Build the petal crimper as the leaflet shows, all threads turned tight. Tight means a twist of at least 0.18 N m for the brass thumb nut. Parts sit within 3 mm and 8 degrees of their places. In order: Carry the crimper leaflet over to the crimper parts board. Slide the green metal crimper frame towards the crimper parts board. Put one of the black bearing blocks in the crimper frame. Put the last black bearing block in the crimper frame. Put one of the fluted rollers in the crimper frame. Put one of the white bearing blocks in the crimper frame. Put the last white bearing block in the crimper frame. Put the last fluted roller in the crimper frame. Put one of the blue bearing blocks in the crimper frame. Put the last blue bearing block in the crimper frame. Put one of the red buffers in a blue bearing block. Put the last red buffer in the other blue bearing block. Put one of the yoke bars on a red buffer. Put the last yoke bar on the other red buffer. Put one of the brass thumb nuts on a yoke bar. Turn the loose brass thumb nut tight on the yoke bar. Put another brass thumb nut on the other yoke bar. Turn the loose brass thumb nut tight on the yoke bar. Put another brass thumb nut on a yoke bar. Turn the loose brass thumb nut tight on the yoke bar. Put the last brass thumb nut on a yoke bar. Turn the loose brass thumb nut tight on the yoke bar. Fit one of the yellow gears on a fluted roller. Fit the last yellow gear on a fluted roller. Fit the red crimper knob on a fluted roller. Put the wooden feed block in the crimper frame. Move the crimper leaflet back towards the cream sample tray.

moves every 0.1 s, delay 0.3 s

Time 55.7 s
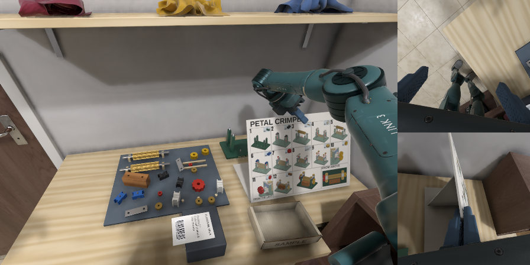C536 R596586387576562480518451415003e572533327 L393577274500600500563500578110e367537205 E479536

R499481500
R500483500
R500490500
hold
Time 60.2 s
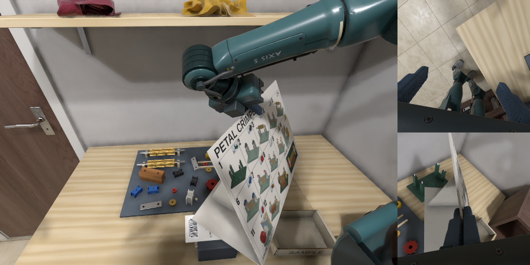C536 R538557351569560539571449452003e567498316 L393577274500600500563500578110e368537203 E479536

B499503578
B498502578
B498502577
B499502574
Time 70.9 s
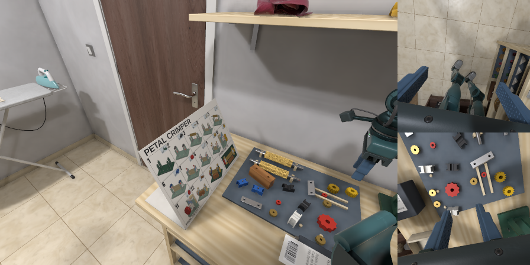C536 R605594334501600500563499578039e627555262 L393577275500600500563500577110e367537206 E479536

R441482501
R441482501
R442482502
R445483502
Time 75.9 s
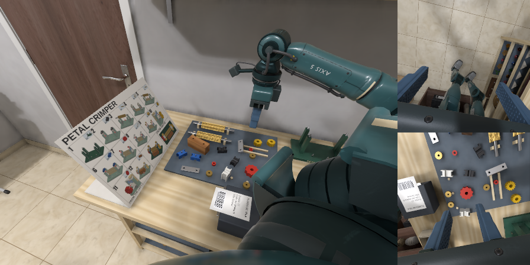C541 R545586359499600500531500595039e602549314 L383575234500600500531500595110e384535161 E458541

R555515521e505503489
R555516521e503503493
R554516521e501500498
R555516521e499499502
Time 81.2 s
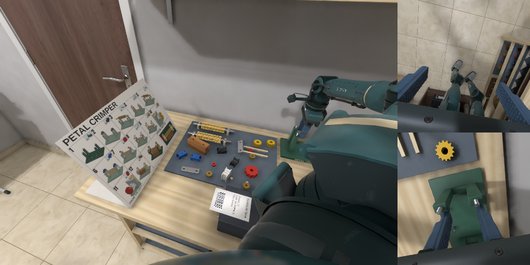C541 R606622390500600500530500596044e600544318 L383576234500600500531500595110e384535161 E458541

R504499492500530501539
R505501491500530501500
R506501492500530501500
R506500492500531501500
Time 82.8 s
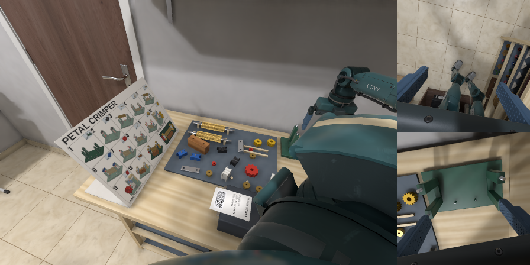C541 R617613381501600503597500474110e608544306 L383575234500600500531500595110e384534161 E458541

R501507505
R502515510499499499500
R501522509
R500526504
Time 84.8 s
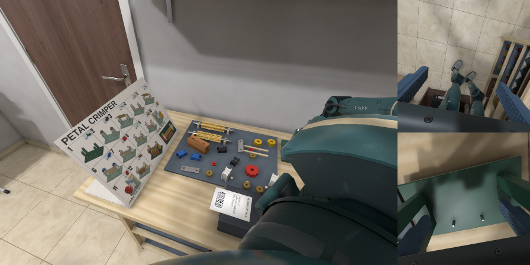C541 R614634374501600504596500471110e607543307 L383574234500600500531500595110e384534160 E458541

R502500502
hold
hold
hold
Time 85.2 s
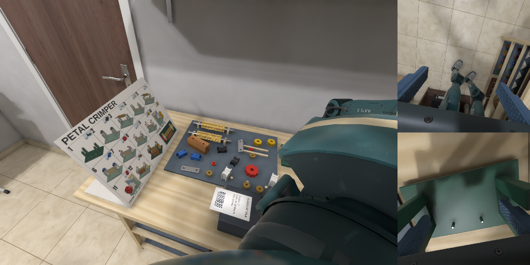C541 R614635371501600502596499471110e608542305 L383575234500600500531500595110e384534161 E458541

hold
hold
R500485500
R500470499
R500455498
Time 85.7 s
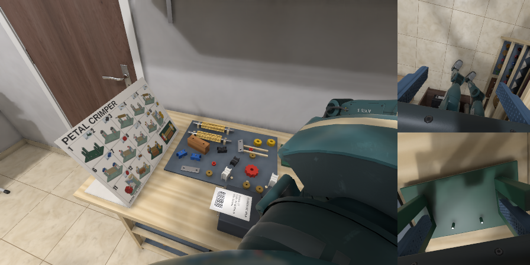C541 R614635372501600503596500471110e608542305 L383575234500600500531500595110e384534161 E458541

R496448499500500500460
R477458498500503500460e505493488
R456476498499506500460e502498494
R442490498499507501460
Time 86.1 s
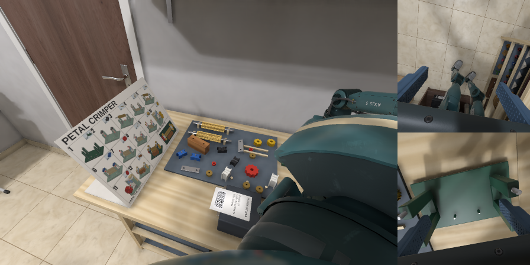C541 R614623372501600503596500471110e610540300 L383575234500600500531500595110e384534161 E458541

R437499497499508501460
R437507496499508501460
R437513497499508500500
R439520497499508500500
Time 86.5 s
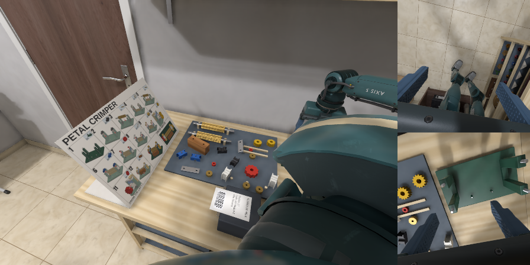C541 R598611371501600503593500464080e612538298 L383575234500600500531500595110e384535161 E458541

R441524498499508501500
R442526498499508501500
R443526497500508501500
R445526497500508501500
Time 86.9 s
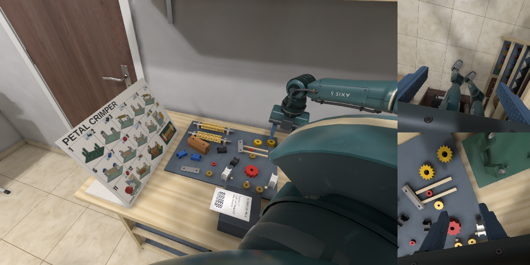C541 R574615369502600502589499454048e607538307 L383575234500600500531500595110e384535161 E458541

R452525497500507501500
R467523499
R483519500500502500500
R494511500
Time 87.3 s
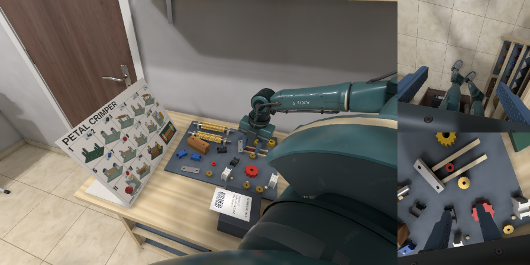C541 R547628368501600501582500443040e597541322 L383575234500600500531500595110e384535161 E458541

hold
R500500500
hold
R500501500
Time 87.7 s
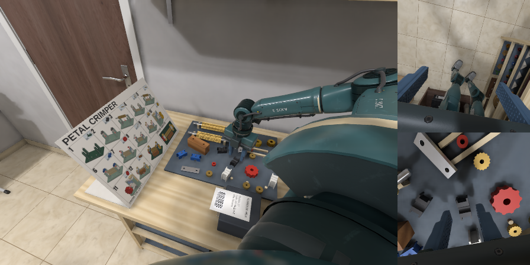C541 R537636367501600501580500440040e590544329 L383575234500600500531500595110e384535161 E458541

R499507498499500501500
R497513496
R497514497
R499512499
R500508500
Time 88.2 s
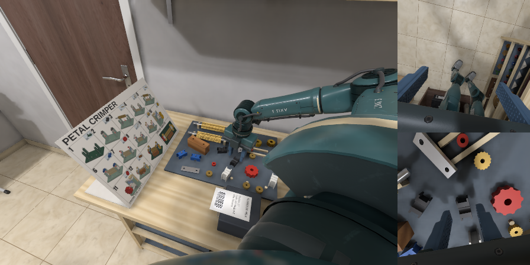C541 R537636367500600501580500440040e590544329 L383575234500600500531500595110e384535161 E458541

hold
hold
R501500500500500500460
hold
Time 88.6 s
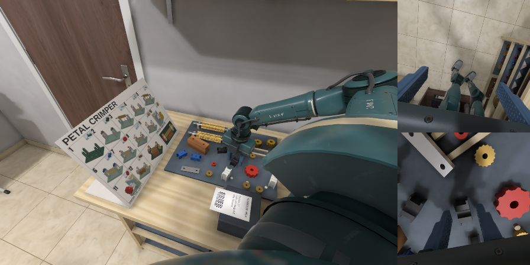C541 R536642366500600500580500440040e588545331 L383575234500600500531500595110e384535161 E458541

R500500500
hold
hold
hold
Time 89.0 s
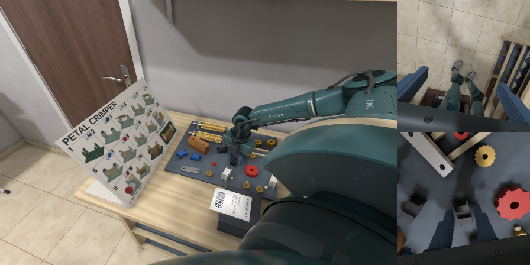C541 R536642366500600500580500440027e588545331 L383575234500600500531500595110e384535161 E458541

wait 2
R502487501
R508474502500499500500
R525471504500496500500
R542474507499492500500
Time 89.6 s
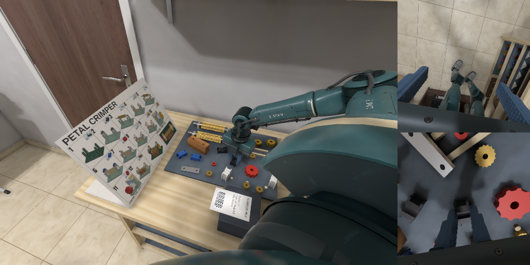C541 R536642366500600500580500440021e588545331 L383575234500600500531500595110e384535161 E458541

R552474509499491500500e526492472
R555474510500491500500e524495471 Le499503501
R555474510500491500500e521496472
R554474509500491500500e516496476
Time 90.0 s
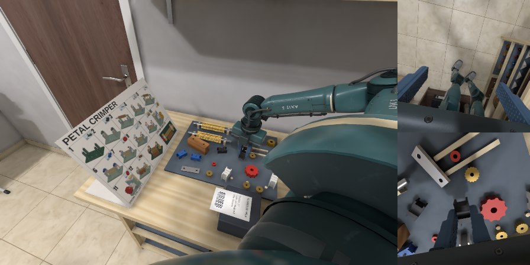C541 R546631368500600499583500445021e596541324 L383575234500600500531500595110e384535161 E458541

R555475509500491499500e513497479
R554475509500491499500e510498483
R550477509500491500500e507500487
R545481508500491500500
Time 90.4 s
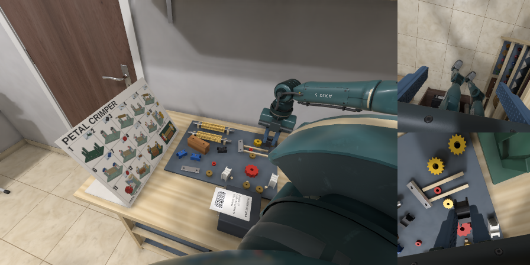C541 R567621372499600499589500455021e605539312 L383575234500600500531500595110e384535161 E458541

R533490507500494499500
R520500504500497499500
R508504502
hold
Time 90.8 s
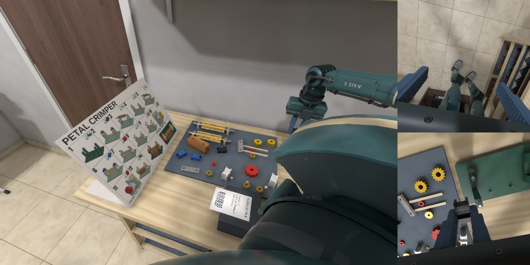C541 R589611376500600499594500467021e608539306 L383575234500600500531500595110e384535161 E458541

R500500500
hold
R500501500
R501510500
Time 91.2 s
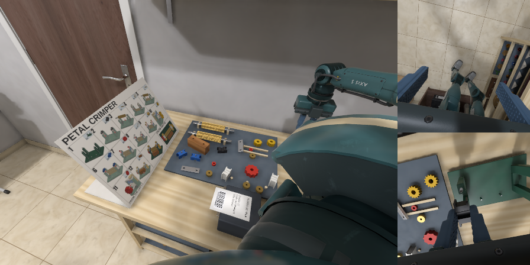C541 R597610378500600499596499471021e608538306 L383575234500600500531500595110e384535161 E458541

R501518500
R501519500
R500516500
R500513500
R500512501501500500500
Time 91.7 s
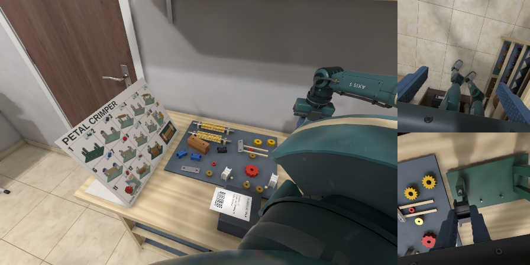C541 R597613378501600499596499471021e608538307 L383575234500600500531500595110e384535161 E458541

R499517501
R499522501
R500525501
R500525501
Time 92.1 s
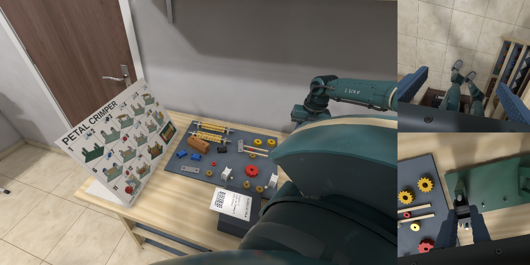C541 R597620378500600499596499471021e607539308 L383575234500600500531500595110e384535161 E458541

R500524501
R500522501
R500517501
R500511501
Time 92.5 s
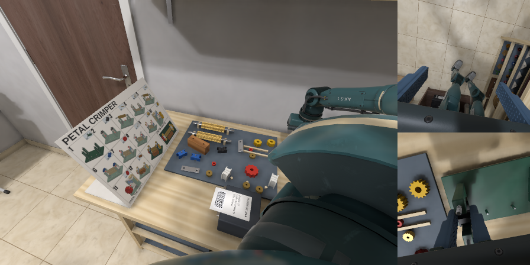C541 R597630378500600499596499471021e604539312 L383575234500600500531500595110e384535161 E458541

R500505501
hold
R500501501
hold
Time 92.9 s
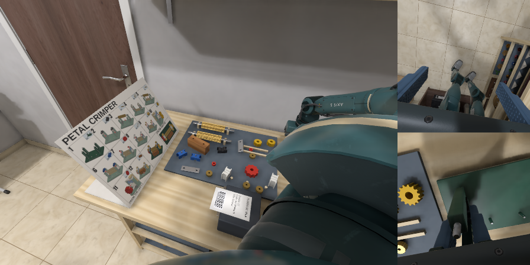C541 R597638378500600499596500471021e602540316 L383575234500600500531500595110e384535161 E458541

R500501501500500500510
hold
hold
hold
hold
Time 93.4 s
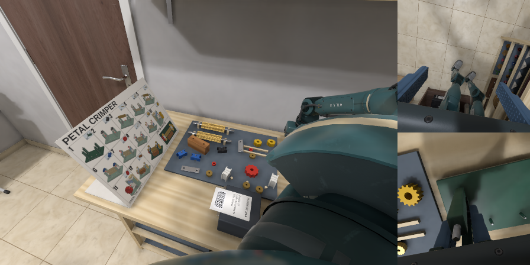C541 R597638378500600499596500471025e602540316 L383575234500600500531500595110e384535161 E458541

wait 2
R500486500
R500471499e511498485
R500456499e514498479
R496449499500502500509e511499480
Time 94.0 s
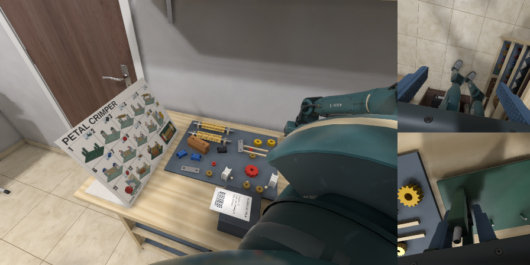C541 R597638378500600499596499471031e602540316 L383575234500600500531500595110e384535161 E458541

R482456501500508500500
R466471502499515501500
R456490503499521500500
R450505504500525500500
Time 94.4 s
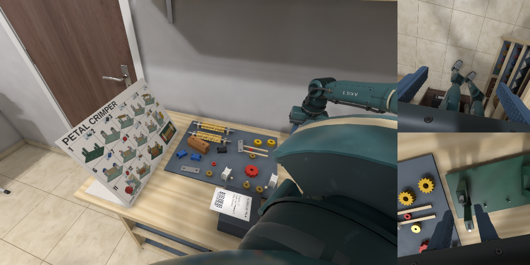C541 R596621378500600500595500470034e607540308 L383575234500600500531500595110e384535161 E458541

R445513504500527500500
R441515505500528500500
R439515505500529501500
R439515504500530501500
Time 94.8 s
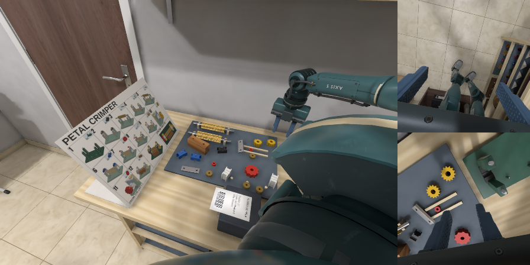C541 R576615379500600500580500440040e605539312 L383575234500600500531500595110e384535161 E458541

R440515504500530500500
R441515504500529500500
R444515504500529501500
R450515504500527501500
